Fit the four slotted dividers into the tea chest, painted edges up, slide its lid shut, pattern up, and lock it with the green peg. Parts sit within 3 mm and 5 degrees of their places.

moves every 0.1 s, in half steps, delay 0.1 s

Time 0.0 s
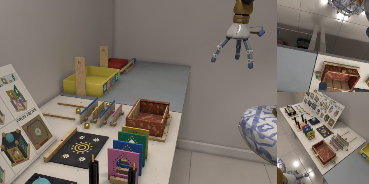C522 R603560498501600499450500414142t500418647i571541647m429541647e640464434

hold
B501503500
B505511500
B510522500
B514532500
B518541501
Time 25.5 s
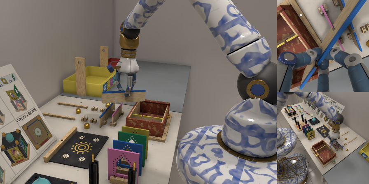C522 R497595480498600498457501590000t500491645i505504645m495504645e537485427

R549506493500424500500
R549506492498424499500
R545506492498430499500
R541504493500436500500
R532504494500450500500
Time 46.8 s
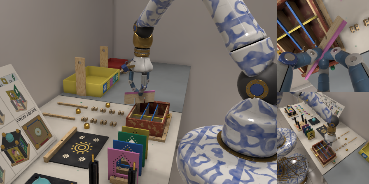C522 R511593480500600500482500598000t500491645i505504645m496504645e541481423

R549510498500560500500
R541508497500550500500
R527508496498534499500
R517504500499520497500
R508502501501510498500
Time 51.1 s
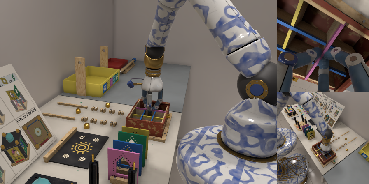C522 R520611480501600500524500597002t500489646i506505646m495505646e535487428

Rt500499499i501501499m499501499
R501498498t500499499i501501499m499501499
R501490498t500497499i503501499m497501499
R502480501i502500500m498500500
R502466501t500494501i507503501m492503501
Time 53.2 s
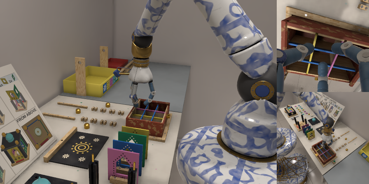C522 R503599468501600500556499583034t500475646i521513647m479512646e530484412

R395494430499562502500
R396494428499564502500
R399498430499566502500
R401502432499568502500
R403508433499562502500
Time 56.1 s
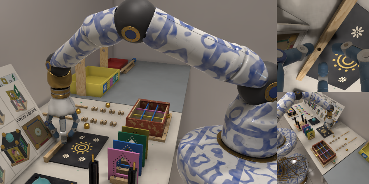C522 R445618431500600500598500479034t500475646i521513647m479512646e501516388

R500524500
R500512500
hold
hold
Rt500505500i496497500m504498500
Rt500511500i491495500m509495500
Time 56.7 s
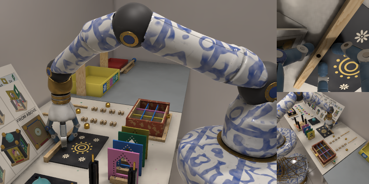C522 R445621431500600500598500479033t500476646i521512646m479512646e501517389

Rt500502499i497498499m504498499
Rt500507496i490494495m511494495
Rt500513492i484490490m516490490
R502502501t500517492i481489488m519489488
Rt500515493i486491491m513491491
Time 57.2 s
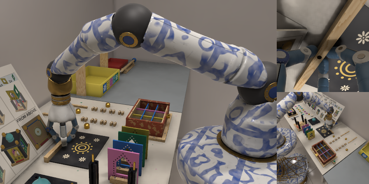C522 R445622431500600500598500479009t500482644i507507641m493507641e501518389

Rt500517492i491490494m509490494
Rt500517492i492489495m508489494
Ri493489495
Ri493488493m508488493
R500494500
R500484500
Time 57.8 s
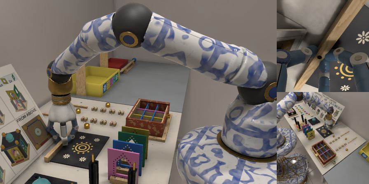C522 R445621431500600500598500479008t500483645i506507642m493507642e501517389

R502464501i494487493m507487493
R506440502t500518490
R511414504
R516392508t500518491i495487494m506487494
R529392514501490498500e537438491
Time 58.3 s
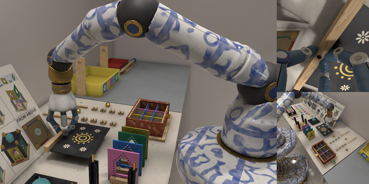C522 R446607432499600500598501479008t500482645i506507642m493506642e506507387

R544412519501470498500e539438497
R559442525501446498500
R569466532501428498500t500518490i496487494m505487494
R575484534501420498500
R577492535501416498500
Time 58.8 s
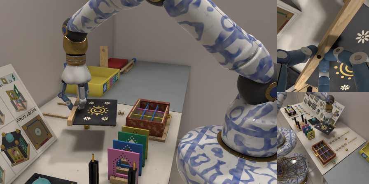C522 R460590438499600500598501521008t500482645i507506642m493506642e518491390

R579494535501416498500i497487495m503487494
R579496535501418498500
R579496534501416498500
R581494536501414498500
R579494535501416498500t500519490i498487495m502487495
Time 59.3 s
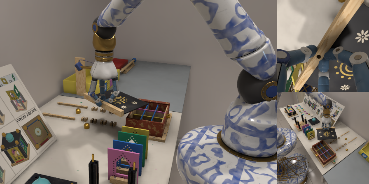C522 R481589447499600500555501583008t500481645i507506642m493506642e531480400

R579496535501418498500
R579496534501418498500
R579496535501416498500
R579498535501416498500t500520489i499487496m501486495
R579498535501416498500
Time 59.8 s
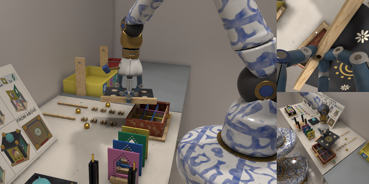C522 R502588456500600500481500598008t500481645i507506642m493506642e544474408

R579498534501418496500
R579498534501416496500
R578500531501416498500
R578502527501414498500
R579504523501418498500
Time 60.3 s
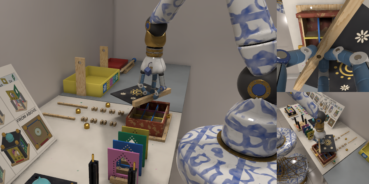C522 R523588464500600500419501558008t500481645i507506642m493506642e555470413

R581506517501426498500
R592510510501448498500
R613518503501476498500
R623524492501494498500
R618526481
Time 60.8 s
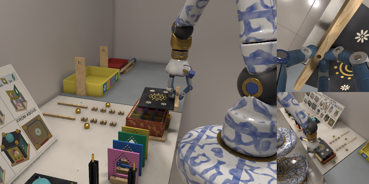C522 R548591467500600500401500516008t500481645i507506642m493506642e565468414

R598530479i500487496m500487496
R571536484
R543538492
R518534498
R504522499
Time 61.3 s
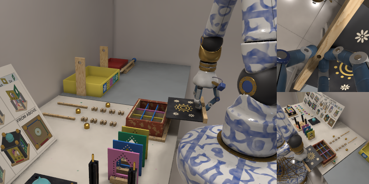C522 R568600462501600500401501516008t500481645i507506642m493506642e568469419

R500510500
hold
Rt500521488
hold
R498500499
R495502496
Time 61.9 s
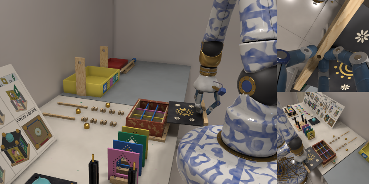C522 R568603462501600500401501516008t500482645i507506642m493506642e568470420

R493506496498502499500
R495508496
R498510499
R500510500
R500510500
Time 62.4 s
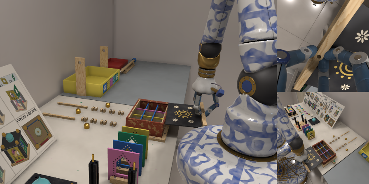C522 R567605462502600499401502517008t500482645i507506642m493506642e566471423

R500510500
R499510502
R501508504
R502502507
R503500510
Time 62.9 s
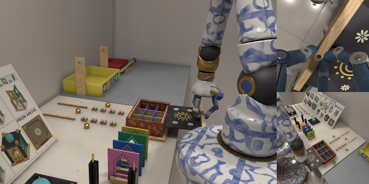C522 R567607462502600499401502517008t500482645i507506642m493506642e566472425

R503500510
R499500504500502500500
R492498497500506500500
R491498495500506500500
R491498495500506500500
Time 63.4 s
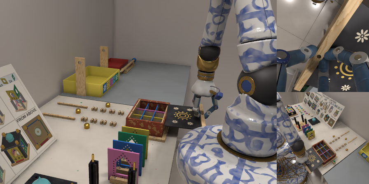C522 R567607463502600499402502519008t500482645i507506642m493506642e565473425

R491498495499506502500
R489498496e489500494
R488498498500504500500e487502494
R486500497
R490500499499502502500
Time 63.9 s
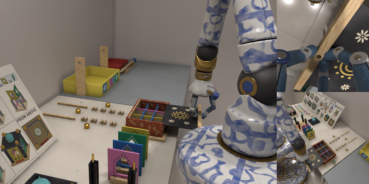C522 R564607462501600499403501523008t500482645i507506642m493506642e563473424

hold
hold
hold
R491498501
R480498504
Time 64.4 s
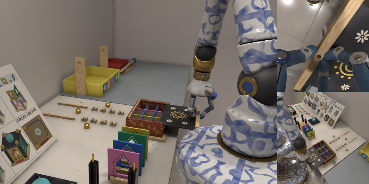C522 R562607462500600499403501524008t500482645i507506642m493506642e563473424

R461498508
R447500512
R443500512
R440498513
R441498512501500503500
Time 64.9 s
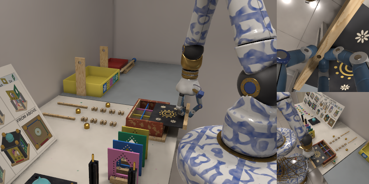C522 R550607465501600499403501524009t500482645i507506642m493506642e556475425

R441498512
R450498510
R457500508
R468500506t500517492i488491491m512492491
R480498504
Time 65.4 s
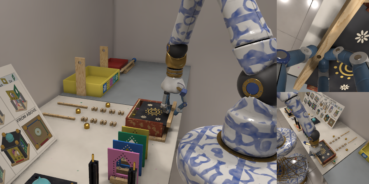C522 R537607468500600499403500524008t500482645i507506642m493506642e550477425

R487498502
R489498502
R491498501m511490491
hold
R498500499
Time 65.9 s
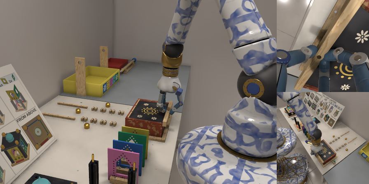C522 R535607469500600499403500524008t500482645i506506642m494507642e549477425

hold
Rt500513494i493492494m508492494
R498498499t500504498i497497498m503497498
Rt500499500i501500500m499500500
R498496499t500499500i501501500m499501500
Rt500499500i502501500m498501500
Rt500499499i502501500m498501500
R500498500
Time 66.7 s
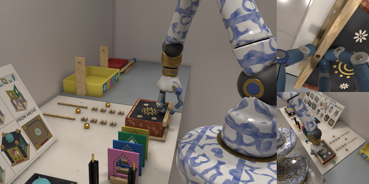C522 R535606469500600499403500524014t500478646i508508642m491508642e550477425

Ri501501500m499501500
R502496501t500499500i507501504m493502504
R502488501t500503499i503499502m497499502
R499476502500502500500t500508497i497495498m504495498
R494460513500506500500t500513495i487492492m513491492
R487454532500512500500t500498502i506503502m494503502
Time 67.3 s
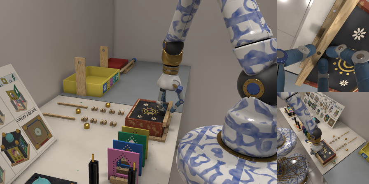C522 R535603469500600499403500525012t500482644i510506643m490506643e551475422

R475466567500526500500t500495504i510506505
R464486600500538500500t500493504
R459502615500544500500
R457508612502544501500
R463510595502538501500e455558550
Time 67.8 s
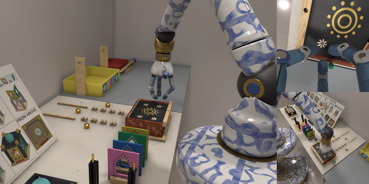C522 R527597491500600499414501552024t500480646i517510647m482510646e543485433

R472510577502530501500
R480506552502520501500
R490504530502512501500
R495502513
hold
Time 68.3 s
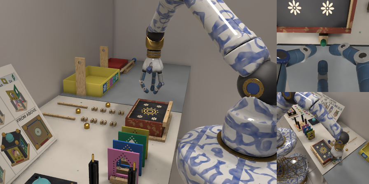C522 R521599506501600499427501568025t500480646i517510647m482510646e537494440

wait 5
R501500498
hold
hold
hold
R499508502
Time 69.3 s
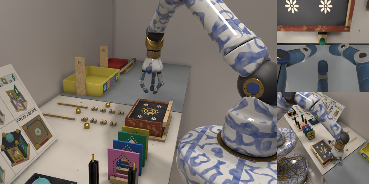C522 R521599506500600500427500568025t500480646i517510647m482510646e537493439

R501520503
R502536505
R502546505
R501548504
R501542503
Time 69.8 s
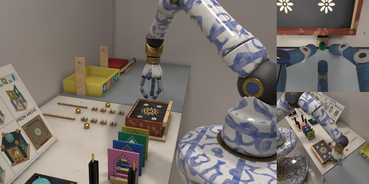C522 R521609507501600500427501568025t500480646i517510647m482510646e536498443

R502532501
R500522500
R500512500
R500504500
hold
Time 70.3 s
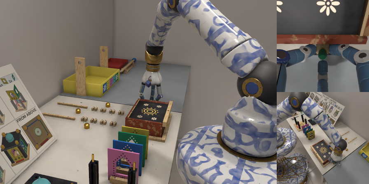C522 R521614508500600500427500568025t500480646i517510647m482510646e535501445

Rt500502500i498499500m502499500
Rt500505500i496497500m503498500
hold
Rt500505500i495497500m504498500
Rt500505500i495498500m504498500
Ri495498500
Ri497499500m501499500
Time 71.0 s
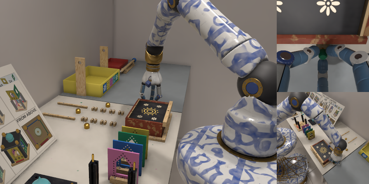C522 R521614508500600500427500568013t500486647i512507647m486508647e535501445

Rt500505497i492495495m507496496
Rt500511494i485491490m515492491
Rt500515491i480488486m520489487
hold
hold
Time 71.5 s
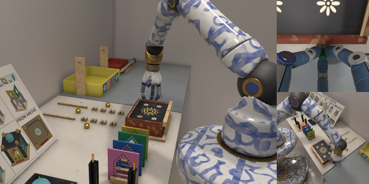C522 R521614508500600500427500568009t500488646i510506646m487507646e535501445

R500488500
R500474500
R500454500
R501438498
R504416489
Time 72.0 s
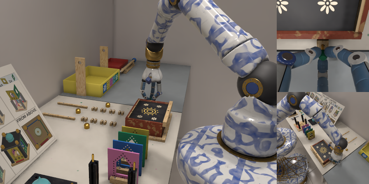C522 R521607508500600500427500568009t500488646i510506646m487507646e537496442

R512410472
R526434435
R541470398
R548494379
R549502382
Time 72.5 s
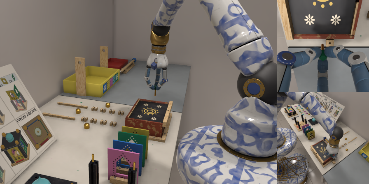C522 R528592492500600501427499568009t500489646i510506646m487507646e546479426

R541506398
R532506420498500499500
R521506444
R514504465
hold
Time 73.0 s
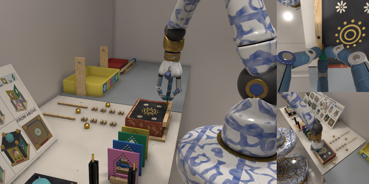C522 R536593470499600501427499568009t500489646i510506646m487507646e554472415

R501500496
hold
hold
R501502498
R501506496501500503500
R501510496503500503500
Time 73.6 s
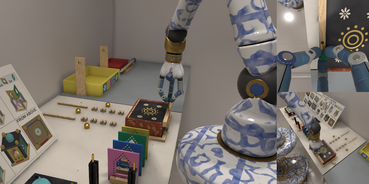C522 R537594468499600500427499568009t500489646i510506646m487507646e554472415

R503510499
R500510500
R500512500e489506502
R500512500
R500510500
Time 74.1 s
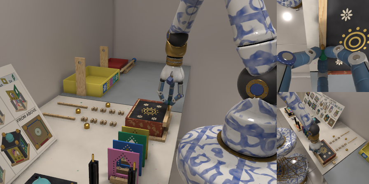C522 R537597468498600501427498568009t500489646i510506646m487507646e552473416

R500512500
R500512500
R500510500
R500510500
R500512500
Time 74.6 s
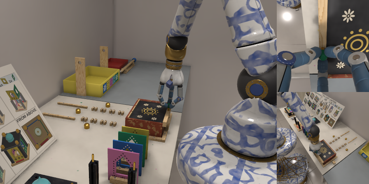C522 R537600468499600501427498568009t500489646i510506646m487507646e551474418

R500512500
R500512500
R500510500
hold
hold
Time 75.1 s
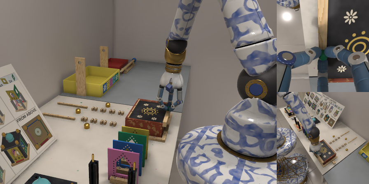C522 R537603468499600501427498568009t500489646i510506646m487507646e549475420

Rt499512493i482491488
Rt500506497i491495495m509495495
R500498500t500499500i500499500m500500501
Ri501500500m499501500
R500498500t500499500i501501500m499501500
Rt500499499i501501499m498501499
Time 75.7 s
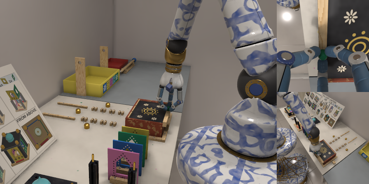C522 R537602468498600502427498568013t500486646i512506647m486508646e549475419

Rt500498499i502501499
Rm498501500
R500498500t500498500i502501500m499501500
R500490500t500498501i503502501m500500501
R500480500t500495501i505503501m498502501
